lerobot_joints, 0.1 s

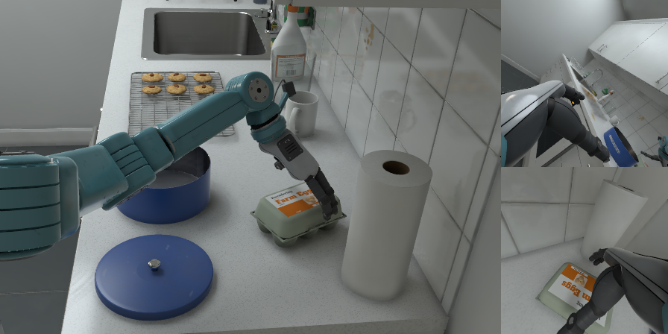R joints 66 10 57 61 105 87 -81, 456 -650 997, 30 -24 -92, -85 -50 -14, 96, tips 15 -29 113, 21 122 113, 4 123 115. L joints 54 50 -77 87 26 25 129, 537 113 1047, -2 -100 3, -100 2 3, 96, tips 15 12 123, 21 -106 124, 4 -106 125. Torso joints 368. Camera -445 -396 1612, 84 -14 -52, -13 -99 5
{"right_j1.pos": 65.6, "right_j2.pos": 10.4, "right_j3.pos": 57.3, "right_j4.pos": 60.7, "right_j5.pos": 104.6, "right_j6.pos": 86.8, "right_j7.pos": -81.4, "right_grip.pos": 100, "right_thumb_x.pos": 14.8, "right_thumb_y.pos": -29.0, "right_thumb_z.pos": 112.8, "right_index_x.pos": 21.1, "right_index_y.pos": 122.3, "right_index_z.pos": 113.4, "right_middle_x.pos": 3.9, "right_middle_y.pos": 122.9, "right_middle_z.pos": 114.8, "left_j1.pos": 54.5, "left_j2.pos": 49.7, "left_j3.pos": -77.2, "left_j4.pos": 87.4, "left_j5.pos": 26.0, "left_j6.pos": 24.5, "left_j7.pos": 128.9, "left_grip.pos": 100, "left_thumb_x.pos": 15.2, "left_thumb_y.pos": 11.9, "left_thumb_z.pos": 123.1, "left_index_x.pos": 21.2, "left_index_y.pos": -105.6, "left_index_z.pos": 124.3, "left_middle_x.pos": 4.1, "left_middle_y.pos": -106.1, "left_middle_z.pos": 125.3, "t1.pos": 367.7}

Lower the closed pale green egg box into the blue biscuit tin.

{"right_j1.pos": 66.1, "right_j2.pos": 10.4, "right_j3.pos": 57.2, "right_j4.pos": 59.6, "right_j5.pos": 103.2, "right_j6.pos": 88.6, "right_j7.pos": -78.4, "right_grip.pos": 100, "right_thumb_x.pos": 15.0, "right_thumb_y.pos": -28.9, "right_thumb_z.pos": 112.9, "right_index_x.pos": 21.1, "right_index_y.pos": 122.5, "right_index_z.pos": 113.3, "right_middle_x.pos": 3.9, "right_middle_y.pos": 123.2, "right_middle_z.pos": 114.5, "left_j1.pos": 54.5, "left_j2.pos": 49.7, "left_j3.pos": -77.2, "left_j4.pos": 87.4, "left_j5.pos": 26.0, "left_j6.pos": 24.5, "left_j7.pos": 128.9, "left_grip.pos": 100, "left_thumb_x.pos": 15.1, "left_thumb_y.pos": 11.9, "left_thumb_z.pos": 123.1, "left_index_x.pos": 21.2, "left_index_y.pos": -105.6, "left_index_z.pos": 124.3, "left_middle_x.pos": 4.1, "left_middle_y.pos": -106.1, "left_middle_z.pos": 125.3, "t1.pos": 367.7}
